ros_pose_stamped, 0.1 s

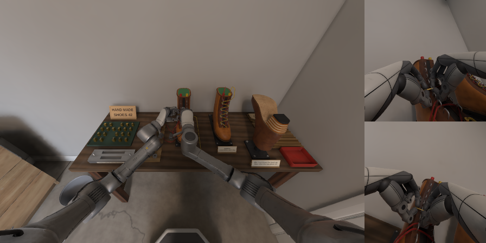R 730 -2 140, 82 12 -56, 58 -9 81, 0, tips 18 43 123, 20 58 125, 7 49 68, -11 47 60. L 733 23 139, 50 -78 -39, -58 4 -82, 0, tips 18 -41 122, 20 -60 124, 7 -47 80, -11 -44 71. Base. Head 0 42. Camera 139 0 617, 74 0 -67, 0 -100 0
right_pose: {position: {x: 0.7303, y: -0.0024, z: 0.1396}, orientation: {x: 0.635, y: 0.615, z: 0.378, w: 0.273}}
right_gripper: {position: 0.0000}
right_thumb: {thumb_x: 0.0183, thumb_y: 0.0427, thumb_z: 0.1227}
right_index: {index_x: 0.0200, index_y: 0.0584, index_z: 0.1245}
right_middle: {middle_x: 0.0068, middle_y: 0.0487, middle_z: 0.0676}
right_ring: {ring_x: -0.0109, ring_y: 0.0471, ring_z: 0.0600}
left_pose: {position: {x: 0.7331, y: 0.0226, z: 0.1387}, orientation: {x: -0.418, y: 0.722, z: -0.551, w: 0.024}}
left_gripper: {position: 0.0000}
left_thumb: {thumb_x: 0.0180, thumb_y: -0.0408, thumb_z: 0.1223}
left_index: {index_x: 0.0195, index_y: -0.0603, index_z: 0.1239}
left_middle: {middle_x: 0.0072, middle_y: -0.0465, middle_z: 0.0796}
left_ring: {ring_x: -0.0110, ring_y: -0.0436, ring_z: 0.0713}
base: {forward: 0.0000, left: 0.0000, turn_left: 0.000}
head: {pan: 0.000, tilt: 0.732}

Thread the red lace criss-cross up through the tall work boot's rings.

right_pose: {position: {x: 0.7304, y: -0.0022, z: 0.1395}, orientation: {x: 0.635, y: 0.615, z: 0.378, w: 0.274}}
right_thumb: {thumb_x: 0.0192, thumb_y: 0.0491, thumb_z: 0.1201}
right_index: {index_x: 0.0210, index_y: 0.0512, index_z: 0.1210}
right_middle: {middle_x: 0.0069, middle_y: 0.0479, middle_z: 0.0680}
right_ring: {ring_x: -0.0109, ring_y: 0.0472, ring_z: 0.0600}
left_pose: {position: {x: 0.7332, y: 0.0227, z: 0.1387}, orientation: {x: -0.418, y: 0.722, z: -0.551, w: 0.024}}
left_gripper: {position: 0.0003}
left_thumb: {thumb_x: 0.0191, thumb_y: -0.0458, thumb_z: 0.1222}
left_index: {index_x: 0.0195, index_y: -0.0553, index_z: 0.1239}
left_middle: {middle_x: 0.0071, middle_y: -0.0472, middle_z: 0.0789}
left_ring: {ring_x: -0.0110, ring_y: -0.0438, ring_z: 0.0713}
